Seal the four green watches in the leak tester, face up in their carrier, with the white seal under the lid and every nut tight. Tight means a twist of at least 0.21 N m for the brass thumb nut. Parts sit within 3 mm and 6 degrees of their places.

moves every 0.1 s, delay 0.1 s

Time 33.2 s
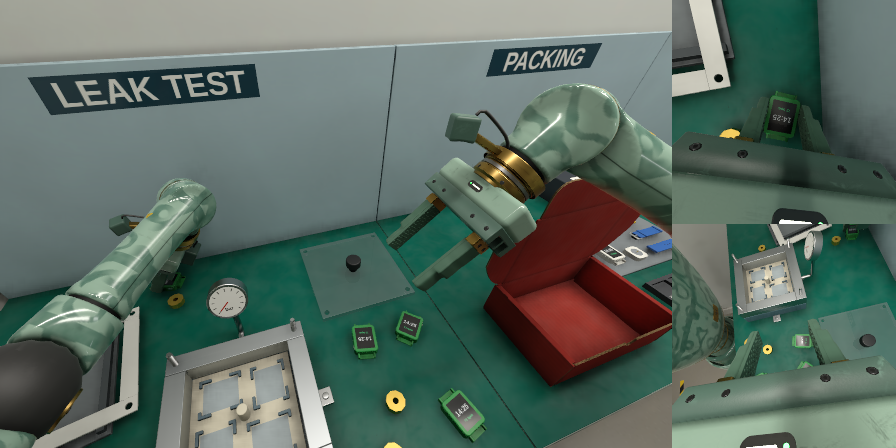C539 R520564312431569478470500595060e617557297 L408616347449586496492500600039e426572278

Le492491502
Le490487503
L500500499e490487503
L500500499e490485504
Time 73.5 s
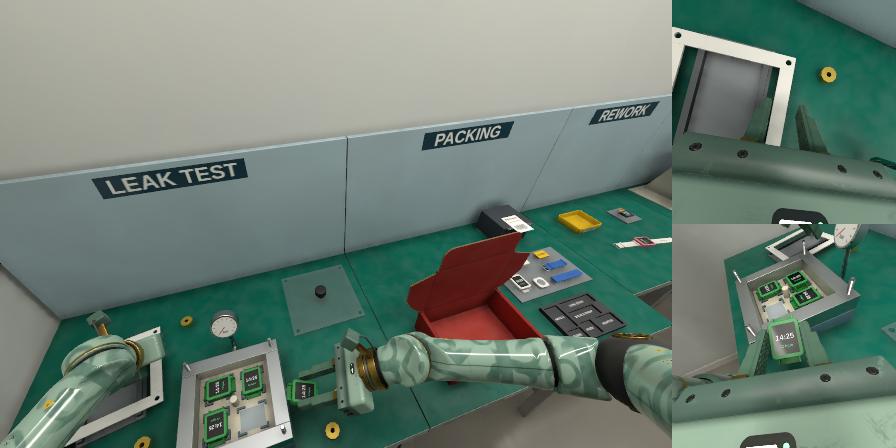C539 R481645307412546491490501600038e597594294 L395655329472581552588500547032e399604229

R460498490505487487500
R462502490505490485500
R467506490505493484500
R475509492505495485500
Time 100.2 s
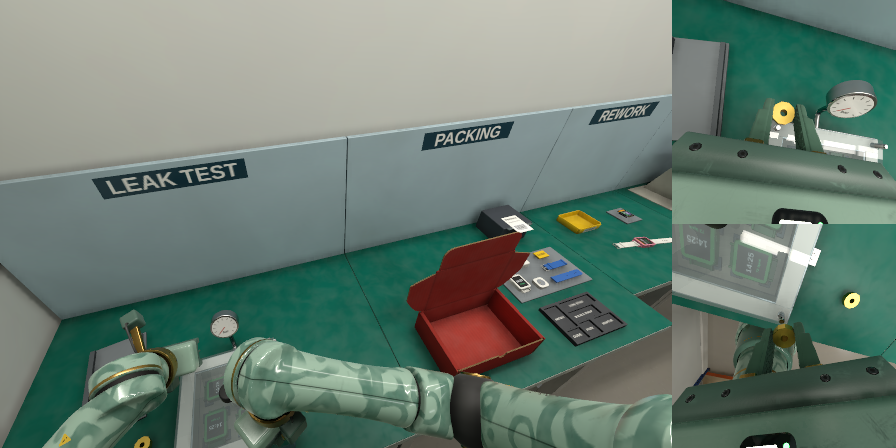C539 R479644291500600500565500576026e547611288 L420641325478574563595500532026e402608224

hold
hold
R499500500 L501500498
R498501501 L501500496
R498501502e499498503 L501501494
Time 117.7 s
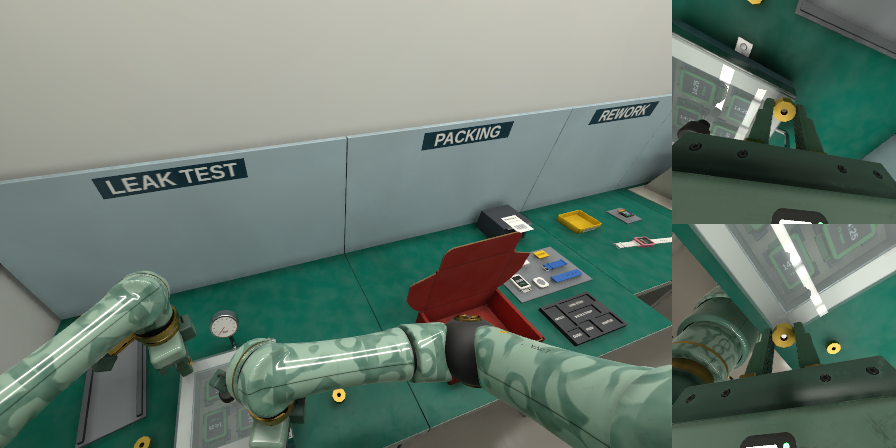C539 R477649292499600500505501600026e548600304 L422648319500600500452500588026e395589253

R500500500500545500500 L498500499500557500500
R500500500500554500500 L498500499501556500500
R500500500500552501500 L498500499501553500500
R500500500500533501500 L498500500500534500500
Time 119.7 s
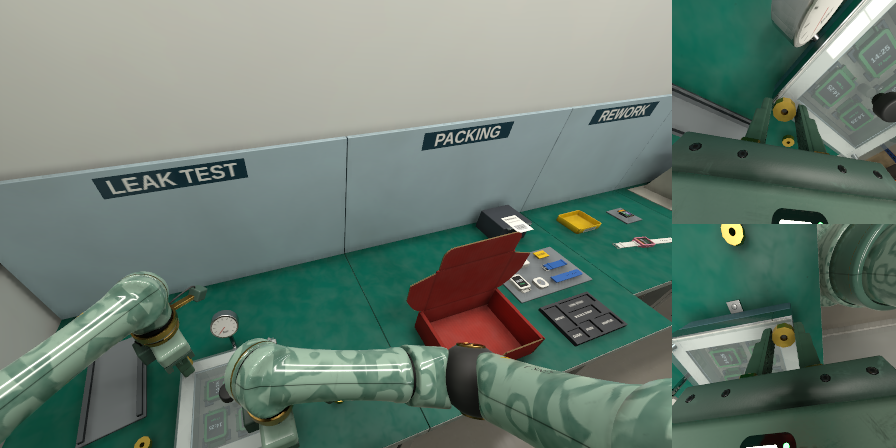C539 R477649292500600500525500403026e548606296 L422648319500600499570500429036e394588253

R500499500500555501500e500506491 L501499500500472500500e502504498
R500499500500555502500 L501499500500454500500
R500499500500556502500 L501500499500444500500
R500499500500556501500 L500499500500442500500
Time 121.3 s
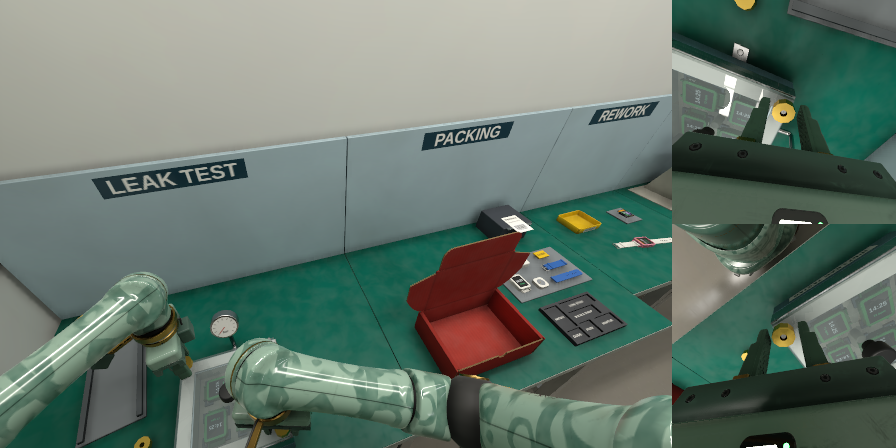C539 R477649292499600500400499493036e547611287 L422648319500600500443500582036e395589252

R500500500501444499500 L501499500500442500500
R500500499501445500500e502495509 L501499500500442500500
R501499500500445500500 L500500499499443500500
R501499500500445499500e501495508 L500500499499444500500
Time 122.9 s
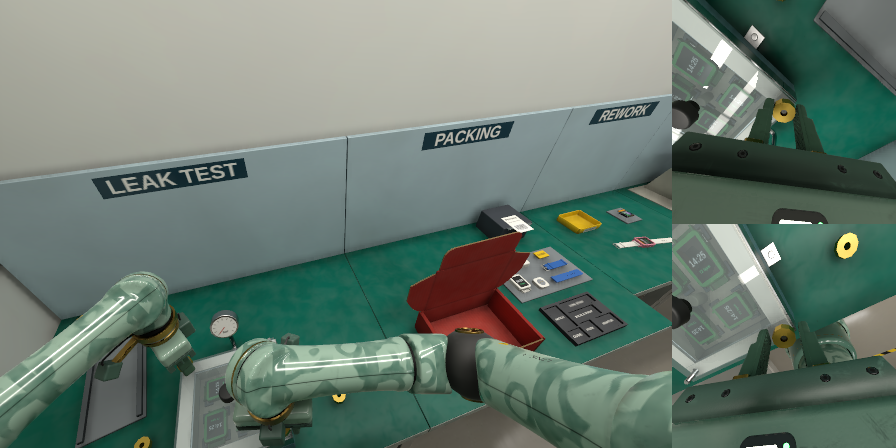C539 R477649292499600500599501515036e548603300 L422648319501600500432501573026e395590252

R500500500500467499500 L499499500500534501500
L499499500500513501500
R500499500500498500500
hold
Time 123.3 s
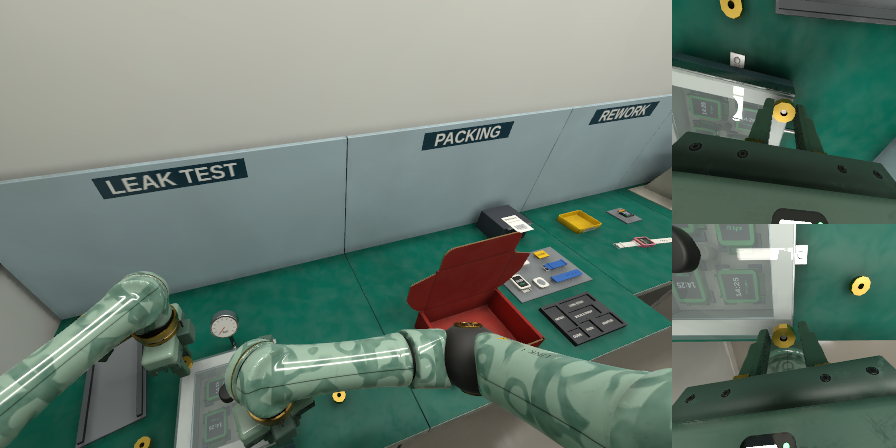C539 R477649292500600500586500552036e548601302 L422648319500600499467501594026e395589252

hold
R500500499500478500500e500501499 L499499500501522500500
R500500499501456500500 L499499500501546500500
R500500500501446500500 L499499500501557500500
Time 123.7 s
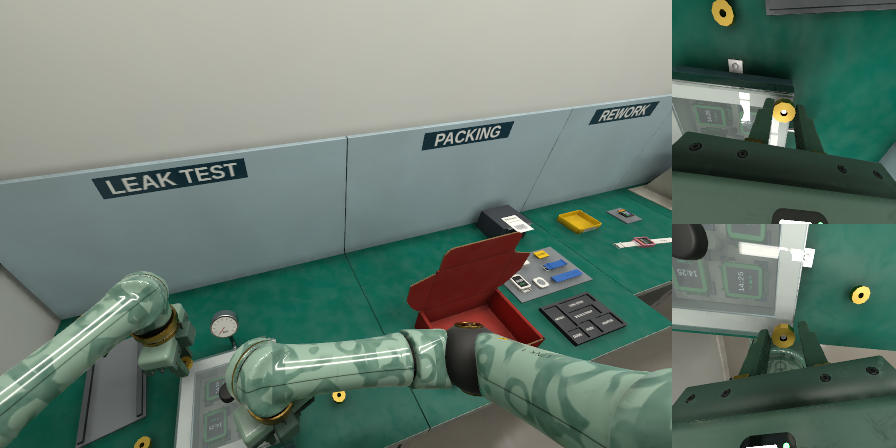C539 R477649292499600499573501568036e548601302 L422648319500600500488501599026e395589252

R500500500501446499500e500497503 L499499500501557500500
R500500500500454499500 L499499499501557500500
R500499499500467499479 L499499499501558500500
R500499500500485500500 L499499499501558499500
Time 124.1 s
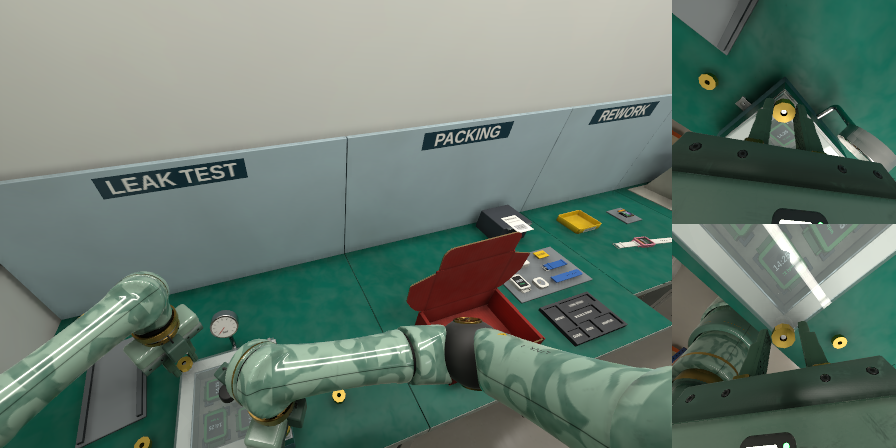C539 R477649292499600500512500599031e548600303 L422649319500600500565500576026e395589252

R500499500500503500500 L499499499501558499500
R500499500500527500500 L499499499501557500500
R500499500500545501500e501505495 L499499499500558500500
R500499500500554501500 L499499499500558500500
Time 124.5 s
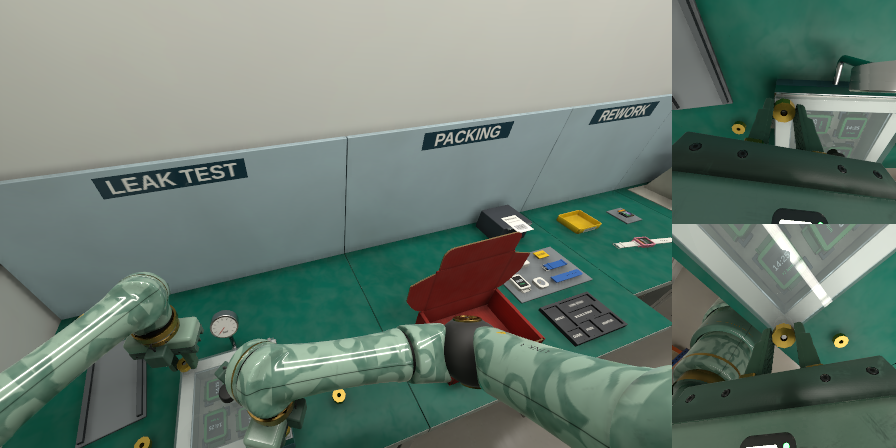C539 R477649292499600499528501596026e548600303 L422649319500600500600500503026e394588252

R500499500500555501500 L499499499500556500500
R500499500500556501500 L499499499500547500500
R500499500499556501500e501505494 L499499499500535500510
R500499500499556501500 L499499499500516500500
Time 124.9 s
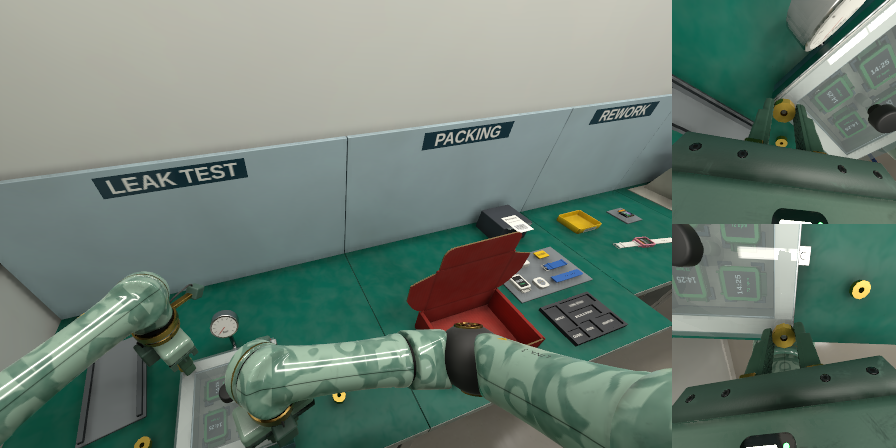C539 R477649292499600500589500546026e548601302 L422648319500600500576500435026e394588253

R500499500500555501500 L499499499500497500500
R500499500500555501500 L500500500500473500500
R500499500500555501500e501505493 L501500500500453500500
R500499500500555501500 L501500500500443500500
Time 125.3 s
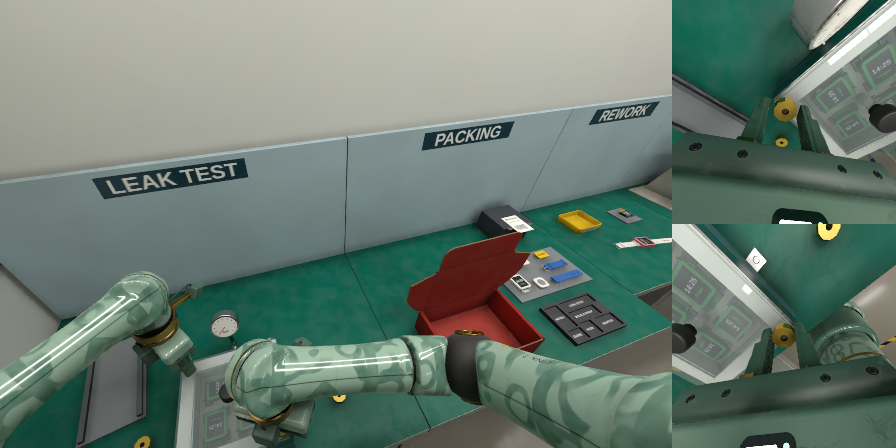C539 R477649292500600499595500469026e548603300 L422648319500600500586500449036e394588253

R500499500500555501500 L501500499500443500500e502504498
R500499500500556501500 L500500499500442500500
R500499500500556501500 L500499500500442500500
R500499500500556501500e501506492 L500499500499443500500
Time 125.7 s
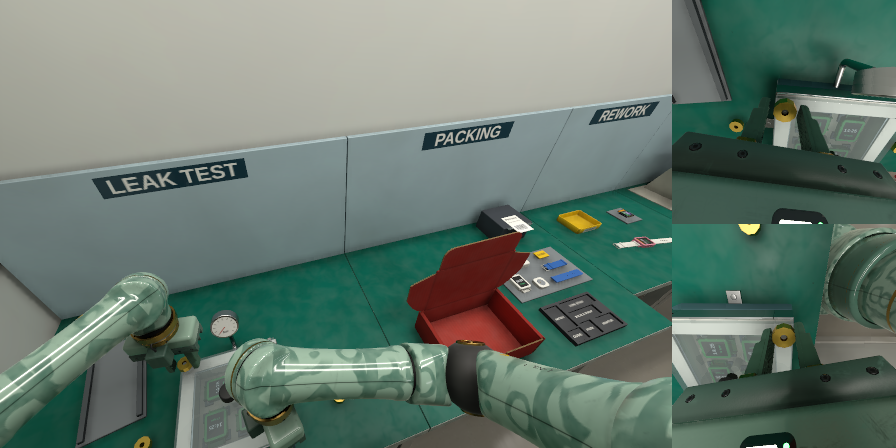C539 R477649292500600499544499410026e548605297 L422648319500600500596500529036e394589252

R500499500500555501500 L501500500499443500500
R500499500500555501500 L501500500500442500500
R500499500500555501500 L500499500500442501500
R500499500500556501500e499506490 L500499499499442500500
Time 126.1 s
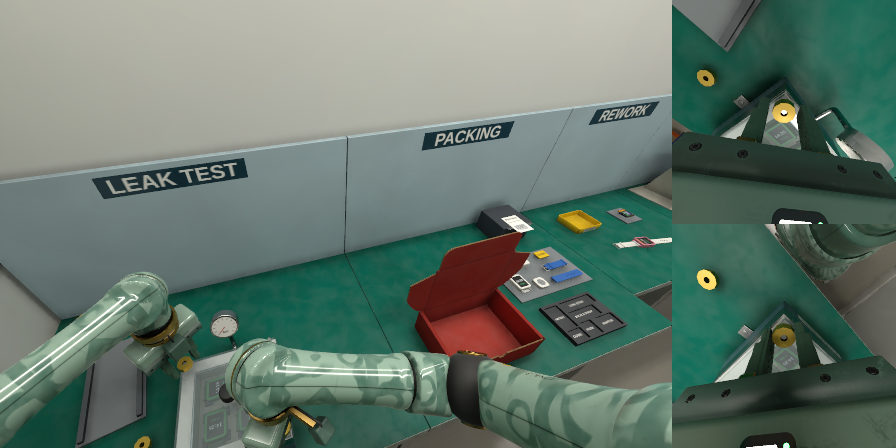C539 R477649292500600500466499406026e548607294 L422648319501600500542500591036e394589252

R500499500500556501500 L500500499499443500500
R500499500500555501500 L500500500500443500500
R500499500500555502500 L501500500500442500500e503503499
R500499500500556502500 L501499500499442500500
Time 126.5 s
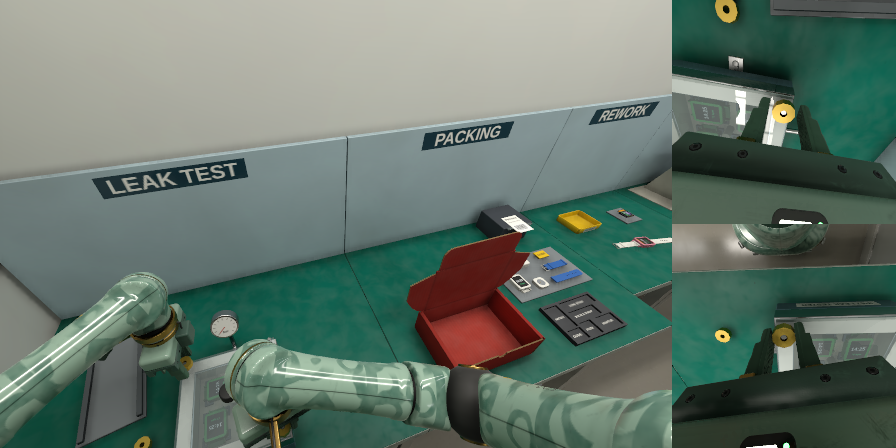C539 R477649292500600500409500459026e547609290 L422648319500600500462500592036e395589252

R499499500499554502500 L500499500499442500500
R499498500499546501500 L500499500500442501500
R499498500500534501510 L500500500500442501500
R499498500501515501500 L500500499499443500500
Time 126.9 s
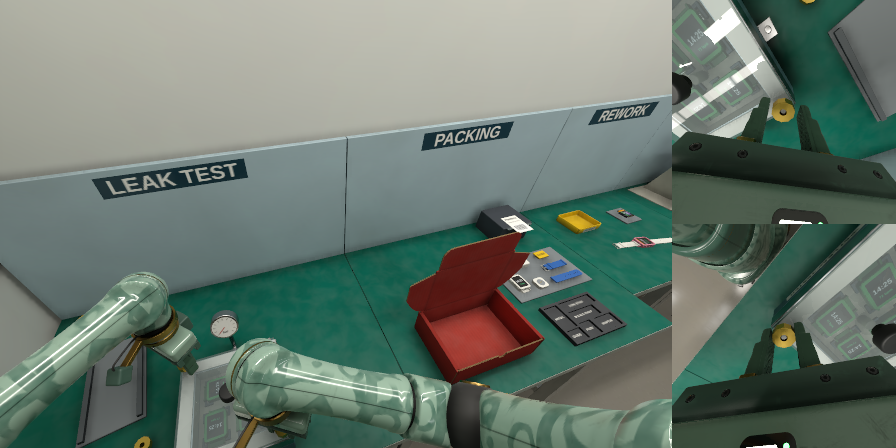C539 R477650292500600499404500529031e547612285 L422649319500600500406500533036e395590252

R500500499500496500500 L500500500500445499500
R501500499500473500500 L500499500500452500500
R501500499500456499500e503497509 L500499500500464500479e502504499
R501500500501447499500 L501499500500484500500
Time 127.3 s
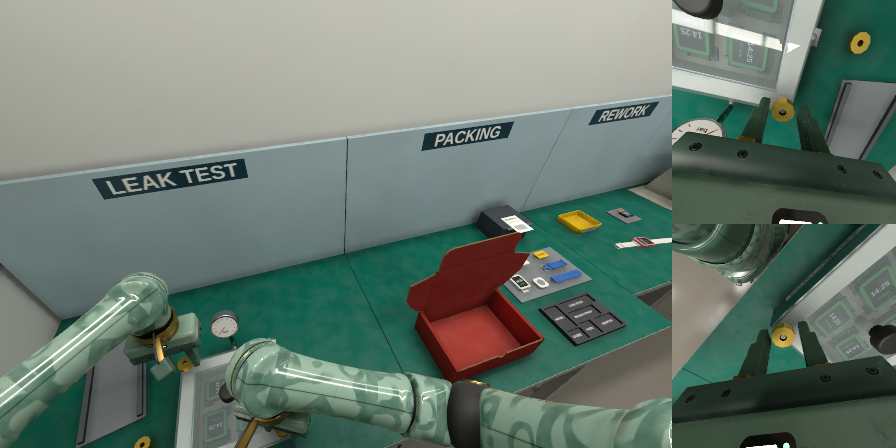C539 R477649292499600500401499512036e547612286 L422649319500600500408500461036e395590252

R500500500500446499500 L500500499500504500500
R500500500500446499500 L499500499500528500500
R500500499500445499500e502495508 L499500499500547500500
R500500499500445500500 L499500499500556500500
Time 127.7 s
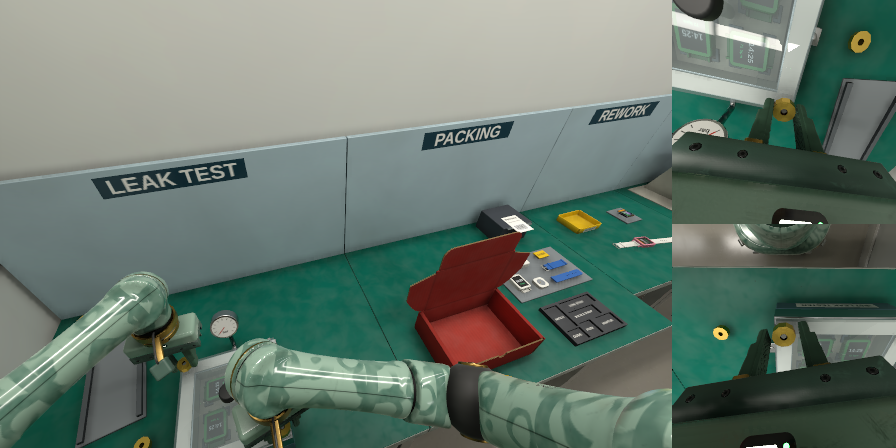C539 R477649292499600500421500439036e547609291 L422648319500600500403500477026e396591252

R500500500500449500500 L499500499500554500500
R500499500501467500500 L499500499500535500500
L499500499500515500500
R500499499500498500500
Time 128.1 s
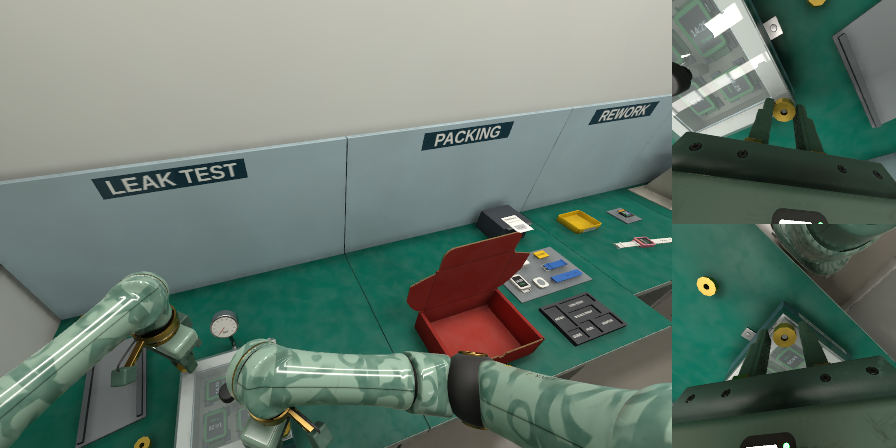C539 R477649292499600500468500405036e548607294 L422649319500600500407500537026e395590252

R500500500
hold
R500500500500497500500 L499500499500504500500
R500499499500479499500e499500501 L499500499500523500500
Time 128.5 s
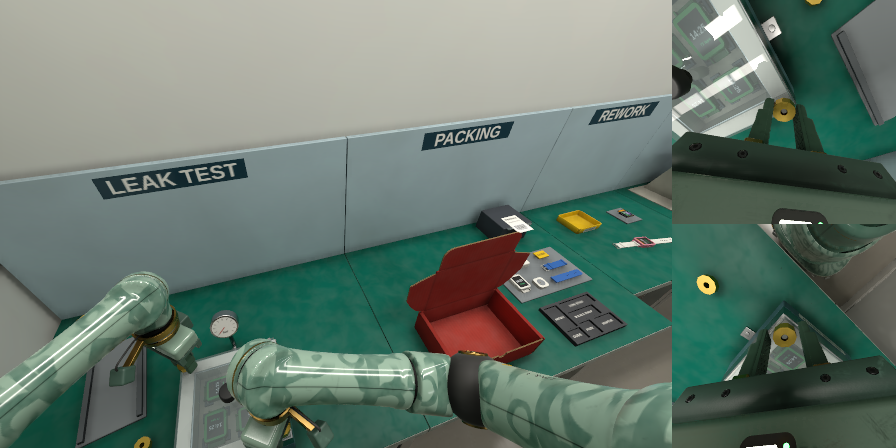C539 R477649292499600500469499405036e548607294 L422649319500600500408500539026e395590252

R500499499500458499500 L499500499500544500500
R500500500501447499500 L499500499501556500500
R500500500501446500500 L499500499501559500500
R500500500500446499500e501496505 L499500499501559500500
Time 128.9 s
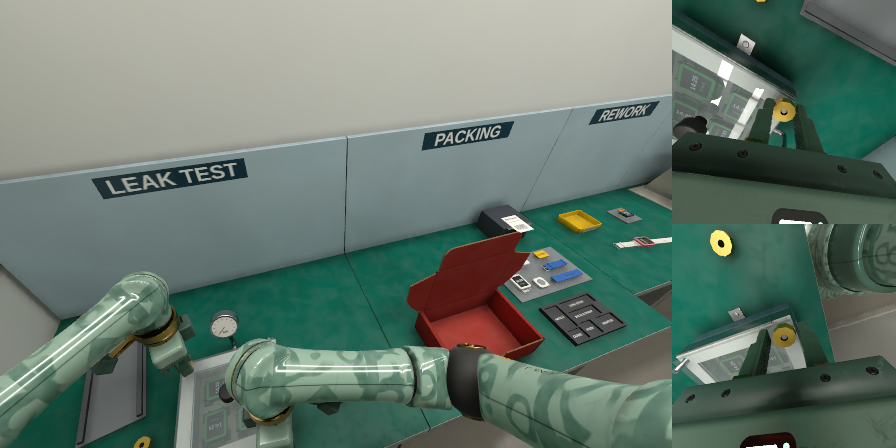C539 R477649292499600500528500404036e548606296 L422648319501600500448500585026e395590252

R500500500500446499500 L499500499500558500500
R500500499501445499500 L499500499501558500500
R500500500501446500500e501497505 L499500499501558500500
R500499500500445500500 L499500500501559500500
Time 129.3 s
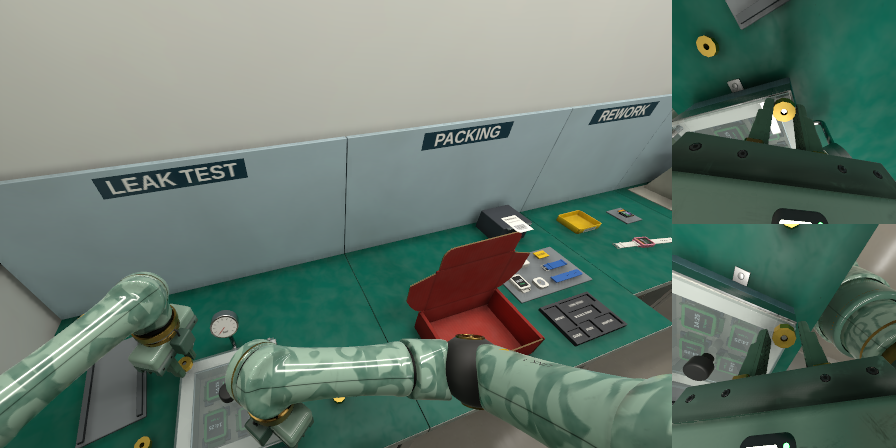C539 R477649292499600500588501452036e548604299 L422649319501600500528500596026e395589252

R500499499500446499500 L499500500501558500500
R500499499501445499500e500496504 L499500500501558500500
R500500500501445499500 L499500500501558500500
R500500500500445499500 L499500500501558499500
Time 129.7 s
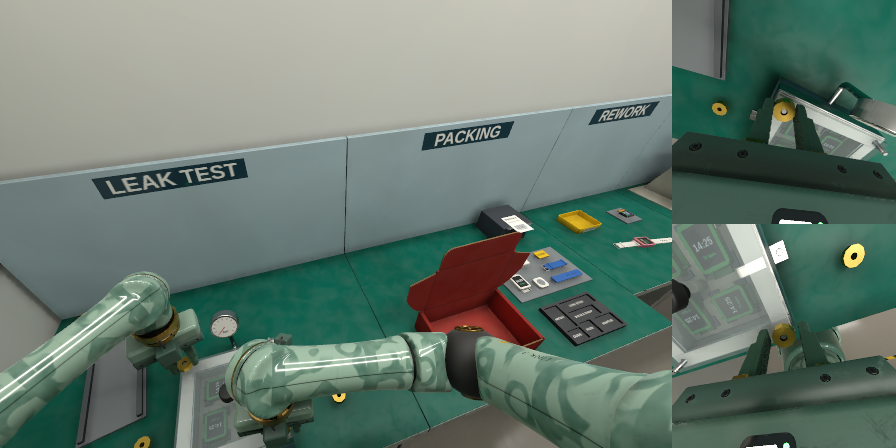C539 R477649292499600500596501528036e548602301 L422649319500600499590500544026e394589253

R500500500500446500500e500497504 L499500500501558499500
R500500500500446500500 L499500500501558499500
R500500500501447500500e500498503 L499500500500557500500
R500499500501455499500 L499500500500548500500
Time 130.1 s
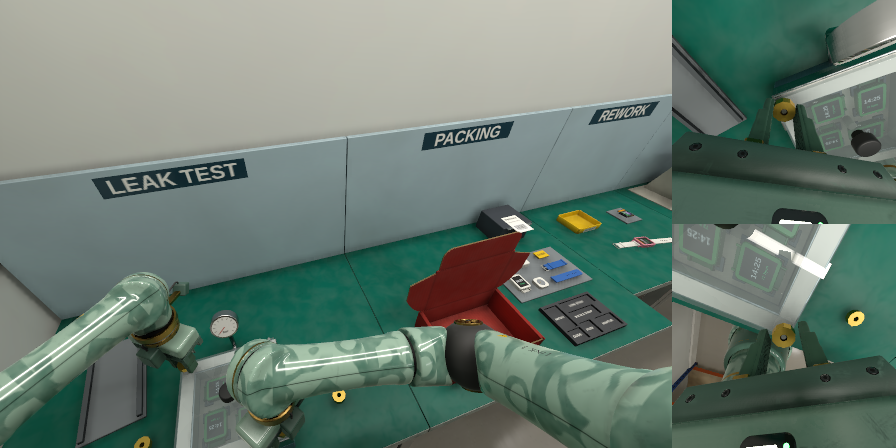C539 R477649292499600500548501588036e548601303 L422649319500600500593500463026e394588253

R500500500500466499500 L499500500500535500510
R500500500500481500500
L500500499500497499500
L501499499500473500500
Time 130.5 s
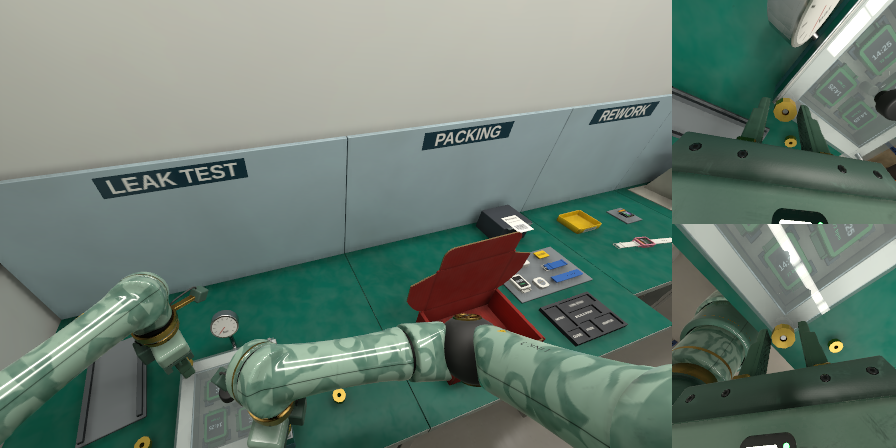C539 R477649292499600500508500600036e548599304 L422649319500600500571500429036e394588253

L501499500500454500500
L500500500500445500500e502503499
L500500500500444500500
L501500499500444500500
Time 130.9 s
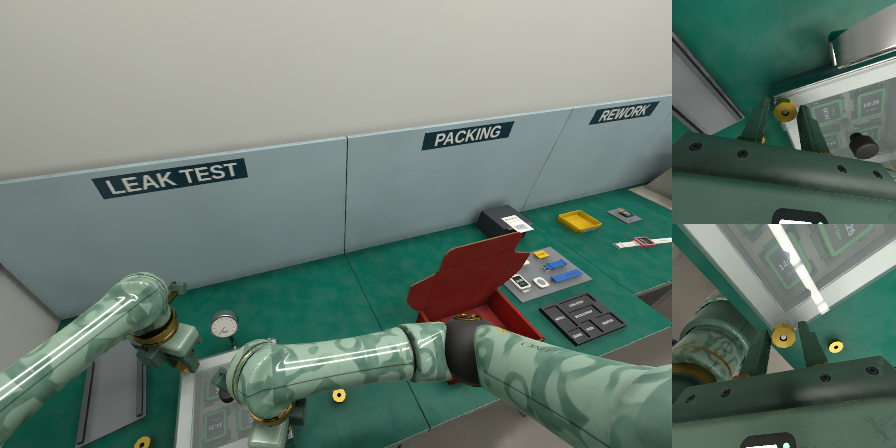C539 R477649292499600500508500600036e548599304 L422649319500600500599499487036e394588252

L501499500500443500500
L500499500499443500500
L500499500499443500500
L500500500499443501500
